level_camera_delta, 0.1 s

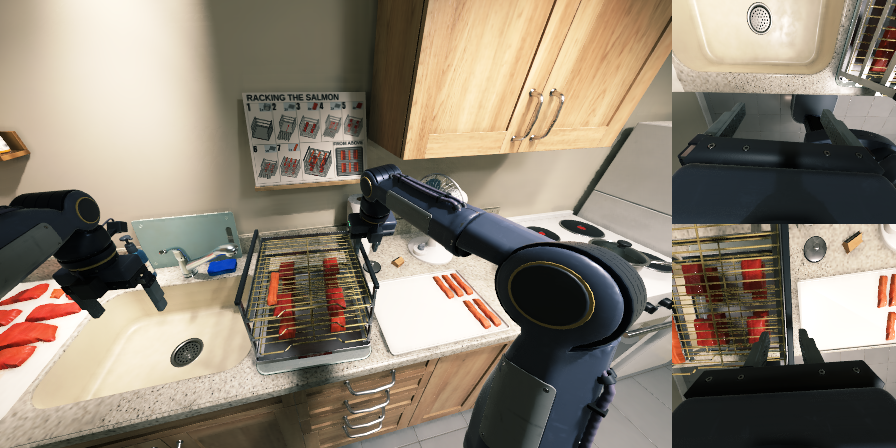R 83 390 496, -5 96 26, 98 0 17, 41. L -428 393 301, 0 100 0, 99 0 14, 110. Base. Head -8 32. Camera 887, 0 53 85, 100 0 0

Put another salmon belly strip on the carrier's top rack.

R560509512500499499491 L500500500500500500500 B500500500
